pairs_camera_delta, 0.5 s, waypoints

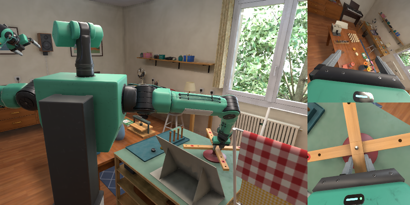R 462 334 1350, -2 71 70, 100 4 -1, 35. L -784 -332 1173, 2 16 99, 91 -41 4, 110. Base. Camera 786, 3 -96 -29

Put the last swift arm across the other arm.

R: position x=+0 y=-4 z=-1 rotation rx=+0.2 ry=-0.3 rz=-0.3 grip=-10 | L: position x=-1 y=+1 z=-1 rotation rx=+0.1 ry=+0.0 rz=-0.1 | base forward=+0 left=+0 turn_left=+0.0
